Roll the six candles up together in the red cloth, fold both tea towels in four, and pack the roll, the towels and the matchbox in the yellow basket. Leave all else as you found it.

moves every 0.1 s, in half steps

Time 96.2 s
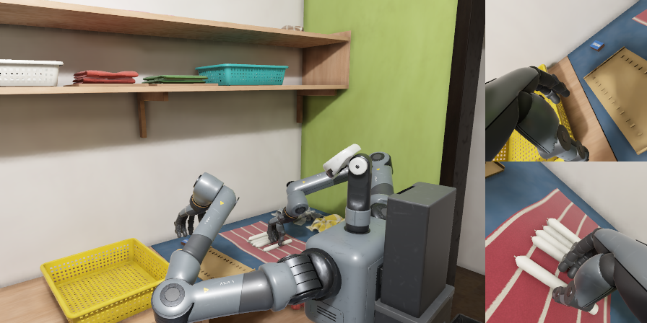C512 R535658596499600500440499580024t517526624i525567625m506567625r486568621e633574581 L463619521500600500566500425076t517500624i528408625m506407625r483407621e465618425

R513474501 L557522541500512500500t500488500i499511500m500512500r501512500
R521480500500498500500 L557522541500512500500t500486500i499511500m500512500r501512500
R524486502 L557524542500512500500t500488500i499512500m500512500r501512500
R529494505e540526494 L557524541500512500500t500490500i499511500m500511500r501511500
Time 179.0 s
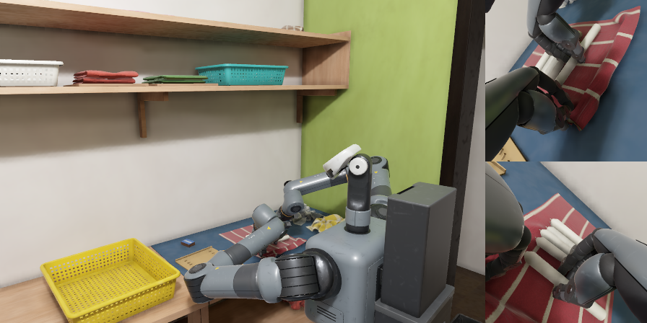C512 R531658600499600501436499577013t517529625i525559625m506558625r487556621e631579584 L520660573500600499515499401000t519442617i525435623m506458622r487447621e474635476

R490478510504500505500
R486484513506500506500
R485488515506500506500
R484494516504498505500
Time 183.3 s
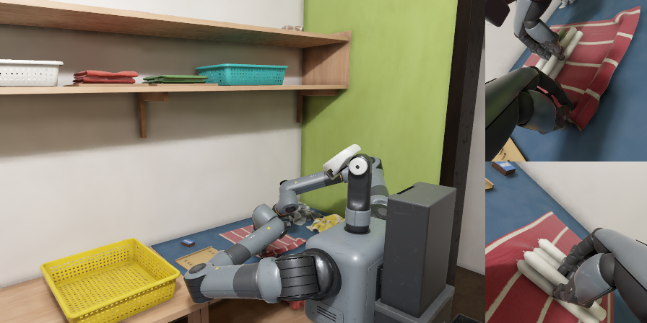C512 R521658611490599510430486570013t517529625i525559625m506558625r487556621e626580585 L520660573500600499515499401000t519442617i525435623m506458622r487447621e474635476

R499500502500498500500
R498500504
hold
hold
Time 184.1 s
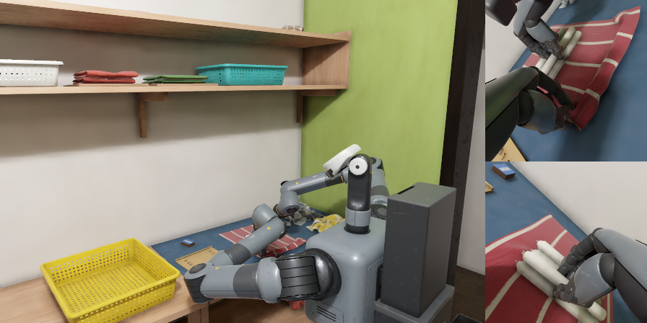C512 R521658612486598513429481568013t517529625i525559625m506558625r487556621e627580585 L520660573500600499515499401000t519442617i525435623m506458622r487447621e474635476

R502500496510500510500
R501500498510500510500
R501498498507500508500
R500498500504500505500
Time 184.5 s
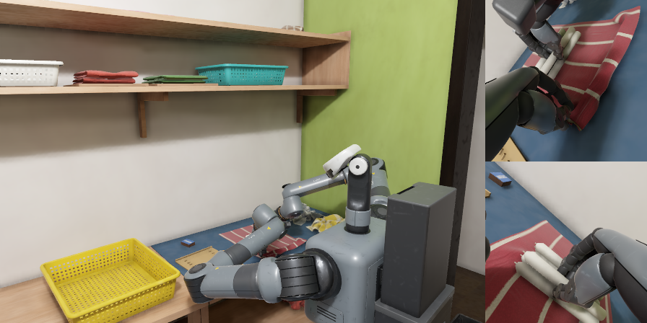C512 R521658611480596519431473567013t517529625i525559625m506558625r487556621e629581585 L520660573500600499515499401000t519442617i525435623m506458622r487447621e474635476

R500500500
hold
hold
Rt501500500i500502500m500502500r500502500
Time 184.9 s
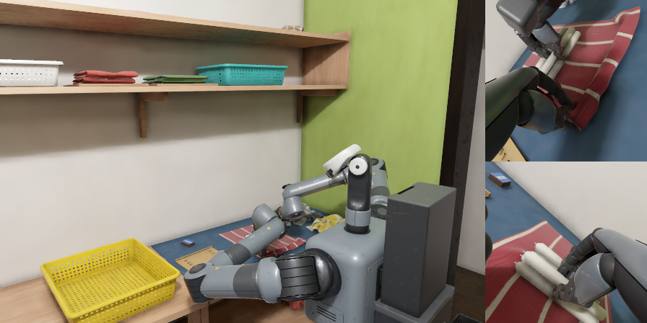C512 R521658611480596520431472567013t517529625i525559625m506558625r487556621e629581585 L520660573500600499515499401000t519442617i525435623m506458622r487447621e474635476

Rt499500500
Rt500501500i500502500m500502500r500502500
Rt500501500i500502500m500502500r500502500
Rm500502500r500502500
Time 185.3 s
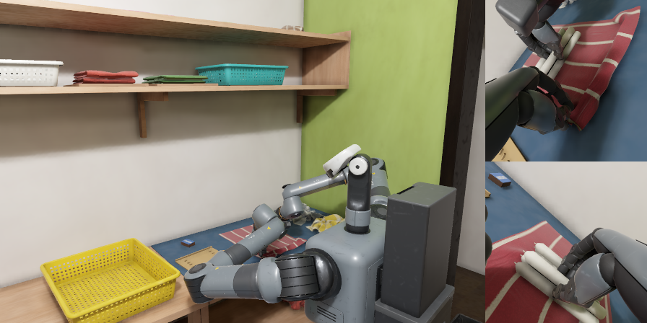C512 R521657611480596520431472567017t517528625i525562625m506561625r486559621e629581585 L520660573500600499515499401000t519442617i525435623m506458622r487447621e474635476

Ri500502500m500502500r500502500
Rr500502500
Rr500502500
Rr500502500
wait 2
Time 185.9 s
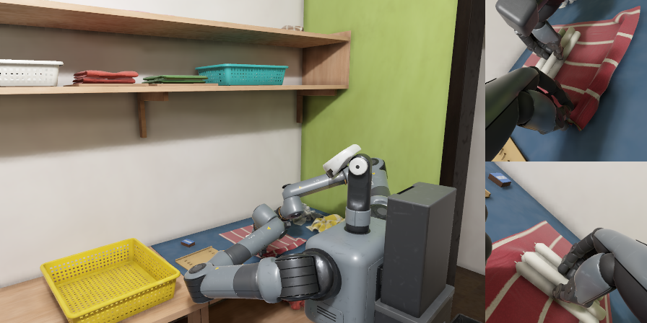C512 R521657611480596520431472567018t517529625i525564625m506563625r486562621e629581585 L520660573500600499515499401000t519442617i525435623m506458622r487447621e474635476

R500498500
R500496500
R500494500
R500492500
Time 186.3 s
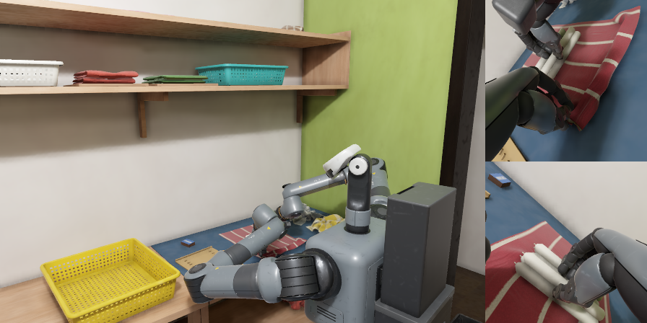C512 R521657611480596520431472567018t517529625i525564625m506563625r486562621e629581585 L520660573500600499515499401000t519442617i525435623m506458622r487447621e474635476

R500492500
R501492498
R501492498m500501500
R501492498r500501500
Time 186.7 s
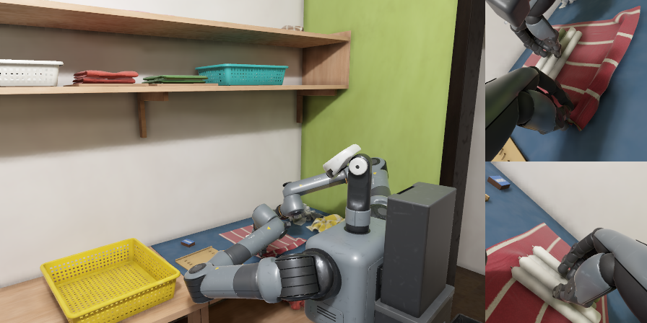C512 R521655611480596520431472567018t517529625i525564625m506563625r486562621e630580584 L520660573500600499515499401000t519442617i525435623m506458622r487447621e474635476

R501494498
R500496500
R500496500m500501499
R500498500
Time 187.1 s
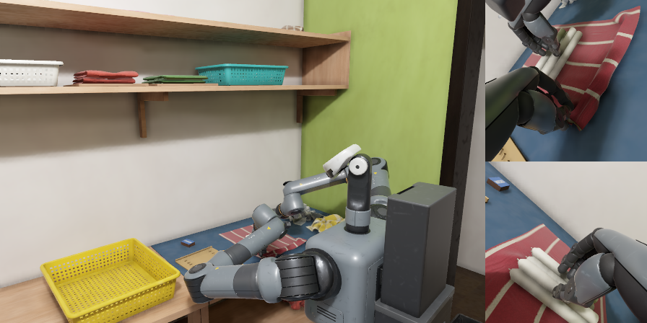C512 R521654611480596520431472567018t517529625i525564625m506564625r486563621e630580584 L520660573500600499515499401000t519442617i525435623m506458622r487447621e474635476

hold
hold
R506492494t500497499i500503500m500503501r500504500
R513484489498500499500t500492499i501509500m500508501r499510500
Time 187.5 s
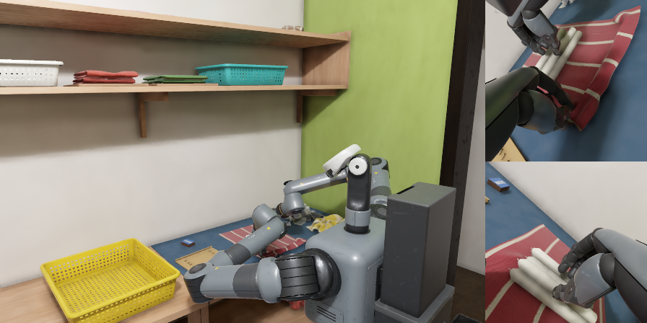C512 R522653610480596519431472567022t517528624i525566625m506566625r486565621e631580584 L519660573500600499515499401000t519442617i525435623m506458622r487447621e474635476

R530484487496502495500t500487499i501514500m500513500r499513500
R546488491494504494500t500487500i501512500m500512500r499511500
R552494492492504493500t500492500r499508499
R554498493490504492500i500503500
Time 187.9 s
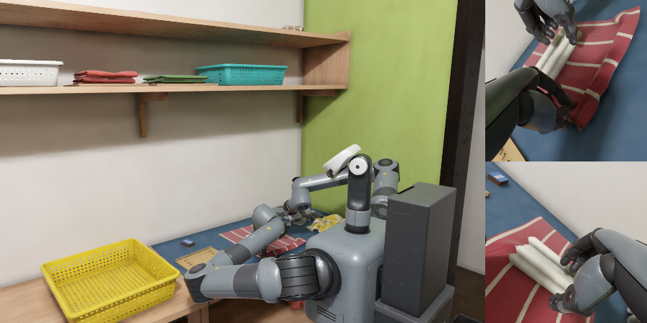C512 R530651608484597516432477569047t517515624i526579625m506579625r485578621e640581581 L520660573500600499515499401000t519442617i525435623m506458622r487447621e474635476

R552498492491502491500r500502500
R552498492491502491500
R554498493491504491500
R553498495490504492500
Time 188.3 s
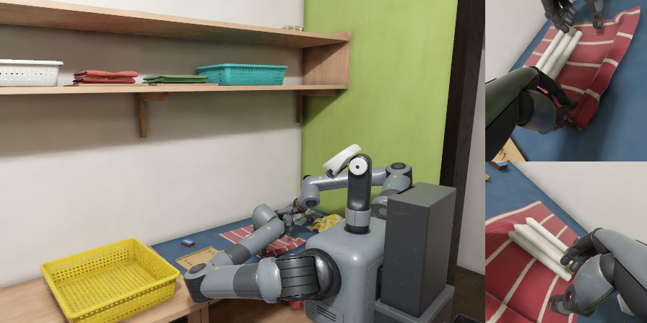C512 R542650607490599510432486572049t517514624i527580625m506580625r484580621e650584577 L520660573500600499515499401000t519442617i525435623m506458622r487447621e474635476

R554498493490504492500
R554500493491504491500
R552500492491504491500
R550498493490504492500
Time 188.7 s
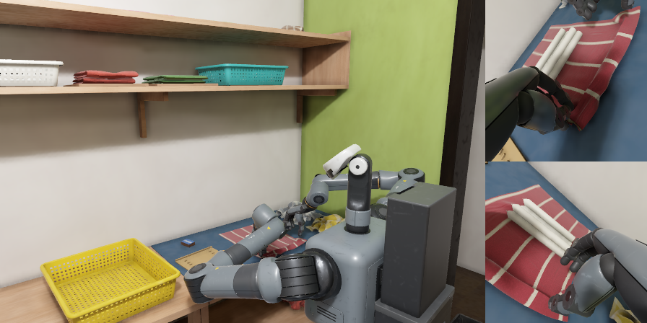C512 R556650605497600503434496575049t517514624i527580625m506580625r484580621e660588571 L520660573500600499515499401000t519442617i525435623m506458622r487447621e474635476

R541498495492504493500
R530500499496502495500
R514500499497500496500
hold
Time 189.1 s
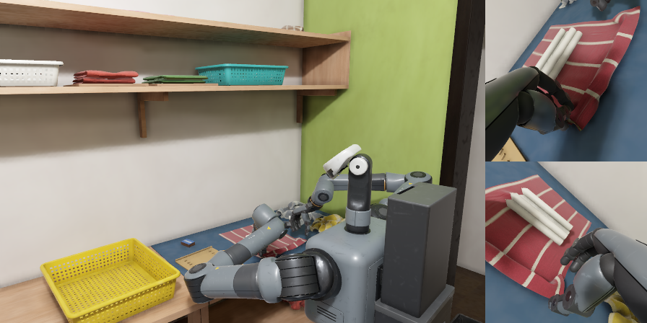C512 R561650604500600500435500576049t517514624i527580625m506580625r484580621e664590567 L520660573500600499515499401000t519442617i525435623m506458622r487447621e474635476

R500500500
hold
hold
R498506499502500501500
R498514499
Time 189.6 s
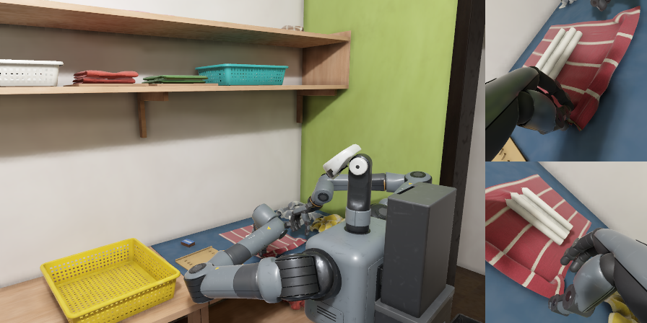C512 R561651604500600500435500576049t517514624i527580625m506580625r484580621e664590567 L520660573500600499515499401000t519442617i525435623m506458622r487447621e474635476

R496522498504500502500
R497528496504502505500
R496532495504500505500
R497532496504500505500
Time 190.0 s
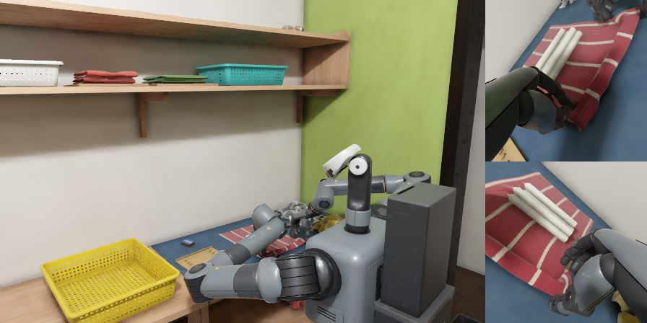C512 R560657603497600503435496576049t517514624i527580625m506580625r484580621e664590568 L520660573500600499515499401000t519442617i525435623m506458622r487447621e474635476

R496524498505500503500
R496518498504500502500
hold
R500502500
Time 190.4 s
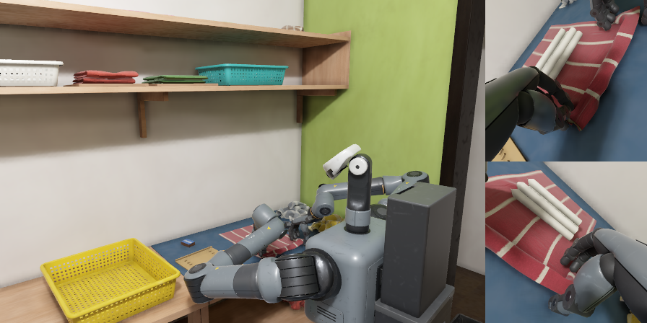C512 R560661603496600505435493576049t517514624i527580625m506580625r484580621e663590568 L520660573500600499515499401000t519442617i525435623m506458622r487447621e474635476

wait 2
Rt500505500i500495500m500494500r500495500
R501500498498500499500
Rt500506500i499495500m500494500r500495500
R501502498497500496500t500505500i499494500m500494500r500495500
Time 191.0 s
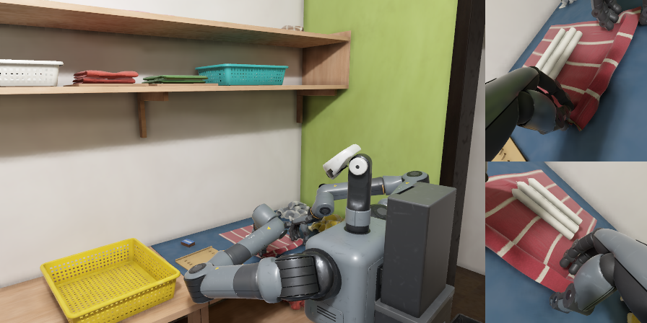C512 R560661603496600504435494576039t517518624i526575625m506574625r485575621e663590568 L520660573500600499515499401000t519442617i525435623m506458622r487447621e474635476

Rt500505500i499494500m500494500r500495500
R500500500498500499500t500505500i499494500m500494500r500495500
Rt500505500i499494500m500494500r500494500
Rt500506500i499494500m500494500r500494500
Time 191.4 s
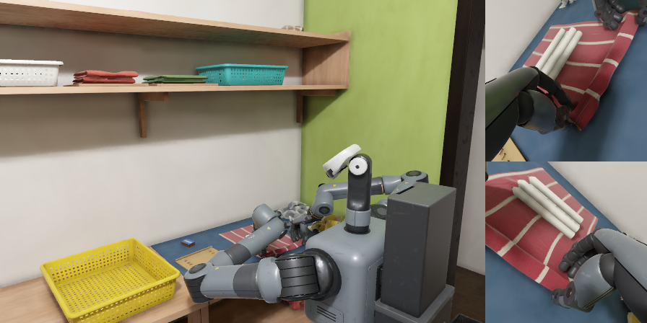C512 R560661603497600503435496576026t517524624i525567625m506566625r485569621e662590569 L520660573500600499515499401000t519442617i525435623m506458622r487447621e474635476

R501500498t500506500i499494500m500494500r501494500
Rt500506499i499494499m500494499r501494500
Rt500506499i499493499m500494499r501494500
Rt500506500m500494500r501494500
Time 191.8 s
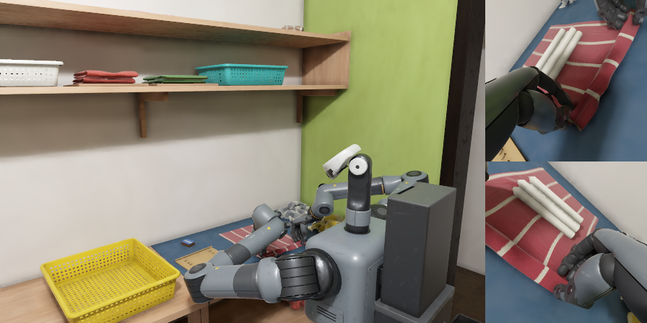C512 R560661603497600503435496576011t517532624i525559624m506559624r486561621e663590569 L520660573500600499515499401000t519442617i525435623m506458622r487447621e474635476

Ri500496500m500495500r501494500
Rt500504500i500496500m500495500r501494500
Rt500505500m500495500r501494499
Rt500506500i500496500m500495500r501494499
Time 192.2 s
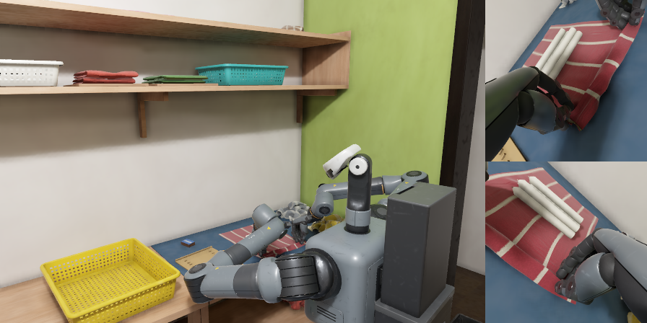C512 R560661603497600503435496576000t517537624i524554624m506552625r487553621e663590569 L520660573500600499515499401000t519442617i525435623m506458622r487447621e474635476

Rt500505500i500496501m500495500r501494500
Rt500506500i500496500
Rt500507499i499494499
Rt501515495i499491497m500495498
